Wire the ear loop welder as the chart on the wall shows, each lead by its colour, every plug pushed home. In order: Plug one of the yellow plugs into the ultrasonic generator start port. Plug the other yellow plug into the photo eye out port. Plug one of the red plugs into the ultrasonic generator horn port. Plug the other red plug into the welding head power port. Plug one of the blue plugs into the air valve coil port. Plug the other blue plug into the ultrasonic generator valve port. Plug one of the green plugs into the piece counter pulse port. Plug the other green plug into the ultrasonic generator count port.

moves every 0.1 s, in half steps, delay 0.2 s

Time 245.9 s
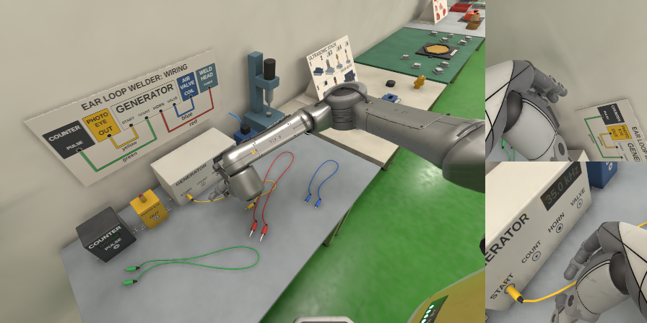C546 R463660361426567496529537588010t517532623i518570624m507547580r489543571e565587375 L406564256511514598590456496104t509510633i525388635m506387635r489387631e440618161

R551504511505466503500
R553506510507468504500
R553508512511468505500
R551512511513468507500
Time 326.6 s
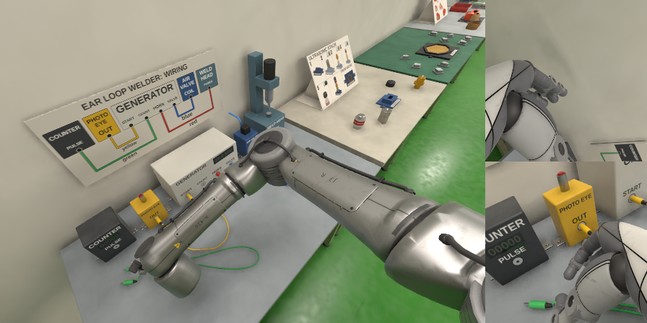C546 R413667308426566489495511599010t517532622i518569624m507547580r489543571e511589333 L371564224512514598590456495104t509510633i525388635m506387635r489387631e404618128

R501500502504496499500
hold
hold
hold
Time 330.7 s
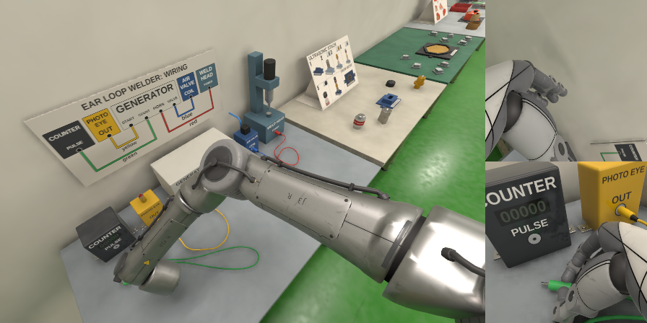C546 R399682311433574489488504599000t518540622i520561623m507547570r489545563e490584318 L371564224512514598590456495104t509510633i525388635m506387635r489387631e404618128

R502482499498502499500t501513495m500501498r500501498
R502472499498504501500t501514495m500501499r500501499
R504464499493510502500t501514495
R505462497489516501500t501514495i501487493
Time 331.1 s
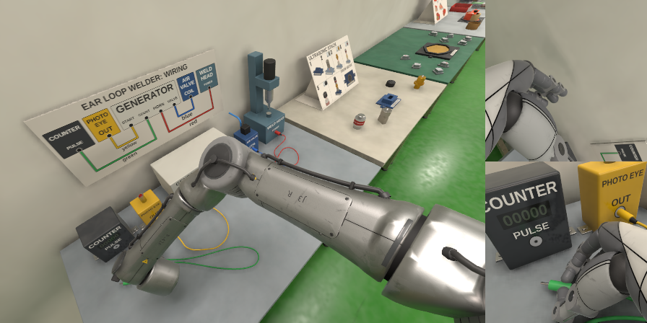C546 R399679310433574489488505599000t518540622i520561623m507548568r489546560e490582318 L371564224512514598590456495104t509510633i525388635m506387635r489387631e404618128

R504462493485520502500t501514494
R504462493483524504500t501514494i503486493
R504462493481528503500t501514494
R504464493481528503500t501514494
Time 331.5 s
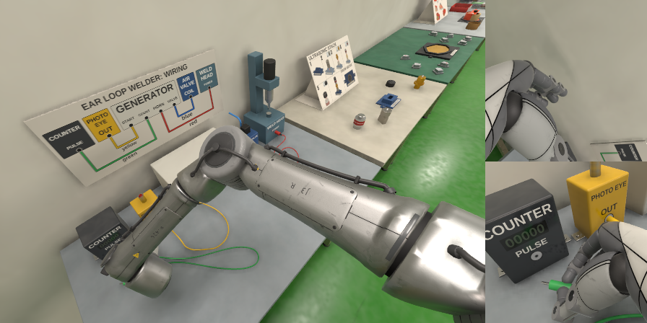C546 R399671309431572491501514599000t518540622i519561623m507549568r489546560e491578320 L371564224512514598590456495104t509510633i525388635m506387635r489387631e404618128

R503466490480528505500t501514494
R503470490480528505500t501514494
R504480491483530504500t502514494
R505492489487532503500t502514494
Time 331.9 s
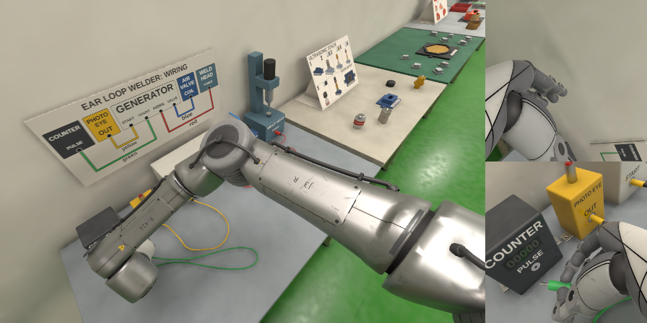C546 R400664308427569496522529593000t518540622i521561623m507549568r489546560e492576321 L371564224512514598590456495104t509510633i525388635m506387635r489387631e404618128

R504502486491532502500t502514494
R504510486494532500500
R501514488494532500500
R498518493496532501500
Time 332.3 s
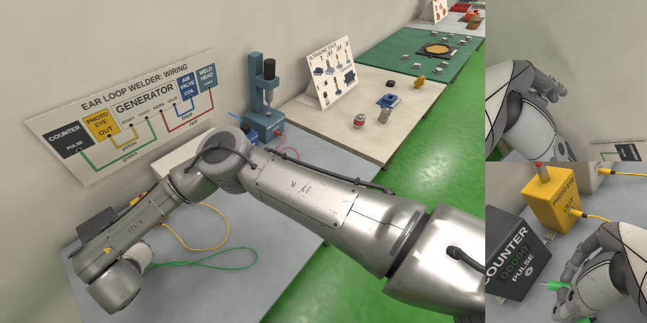C546 R400663306427567508543537582000t518540622i521561623m507549568r489546560e490578318 L371564224512514598590456495104t509510633i525388635m506387635r489387631e404618128

R494520500496528501500
R487522511498522501500
R480524520498516499500
R477524523498510499500
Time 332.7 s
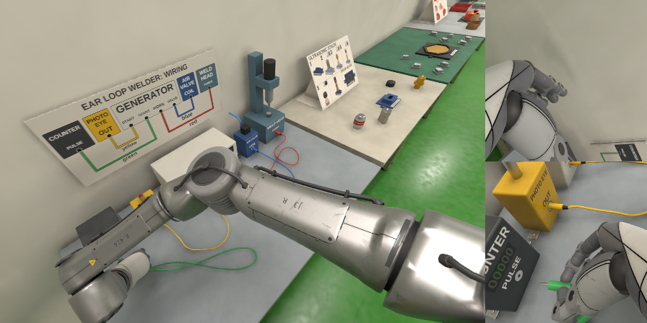C546 R399667306430568521560541569000t518540622i521561623m507549568r489546560e485584311 L371564224512514598590456495104t509510633i525388635m506387635r489387631e404618128

R480516522500506500500
R488510515500504500500
R496504509
R501500504
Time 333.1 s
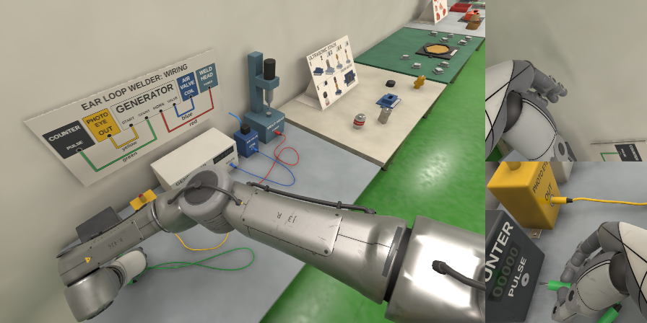C546 R394672310432569526565540564000t518540622i521561623m507549568r489546560e482589305 L371564224512514598590456495104t509510633i525388635m506387635r489387631e404618128

hold
hold
hold
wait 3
R501496504498502499500
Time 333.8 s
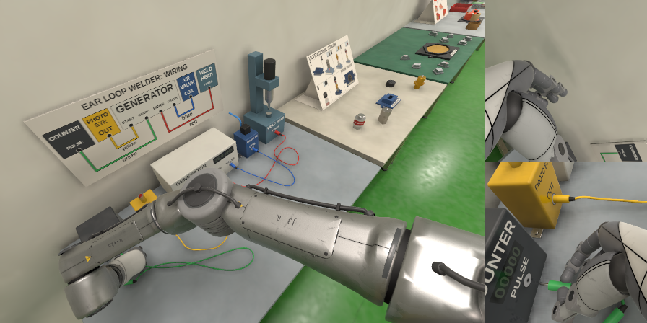C546 R393673311432569526566541564000t518540622i521561623m507549568r489546560e481590304 L371564224512514598590456495104t509510633i525388635m506387635r489387631e404618128

R496496509
R491498512499504498500
R490498514499504498500
R491498512498502499500
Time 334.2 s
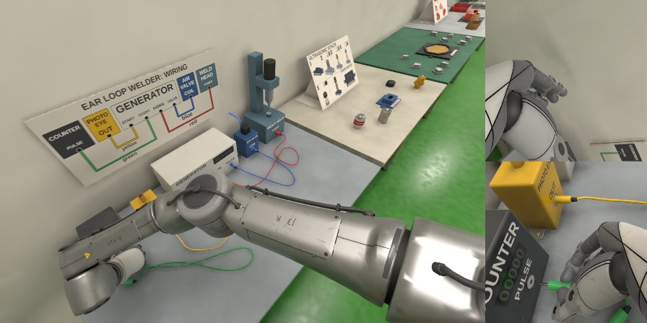C546 R392673313433569526567541562000t518540622i521561623m507549568r489546560e481590304 L371564224512514598590456495104t509510633i525388635m506387635r489387631e404618128

R493496511
R496496509
R497498505
R499498504
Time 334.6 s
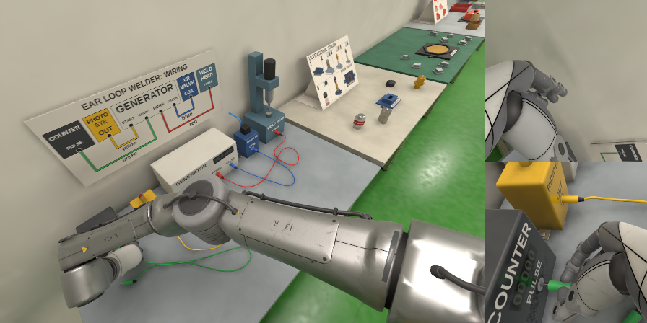C546 R389673315434570526568541561000t518540622i521561623m507549568r489546560e480591301 L371564224512514598590456495104t509510633i525388635m506387635r489387631e404618128

hold
hold
Rt504520491i502481489
Rt504521491i502480488
R501496504
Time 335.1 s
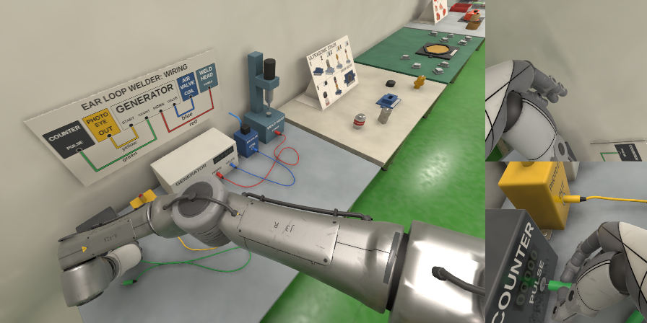C546 R389673315434570527568541561000t518540622i521561623m507549568r489546560e479591300 L371564224512514598590456495104t509510633i525388635m506387635r489387631e404618128

R498498506t504522490
R496498509
R496498509
R495496511
